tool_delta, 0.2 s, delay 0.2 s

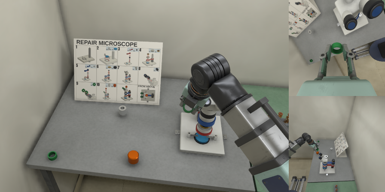R 149 588 599, -6 91 40, 81 28 -51, 33. Base. Camera 891, 0 67 74, 100 -1 0

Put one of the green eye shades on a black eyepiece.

R563576472505510498467 B500500500
